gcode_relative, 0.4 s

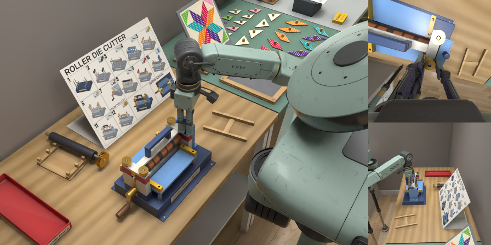R 561 -122 182, 0 0 -100, 28 -96 0, 25. Base. Camera 59 607 1022, 42 -60 -68, -81 -58 1

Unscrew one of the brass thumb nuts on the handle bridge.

G91 G1 X0.0 Y0.0 Z0.0 A0.0 B0.1 C-0.2 S40.5
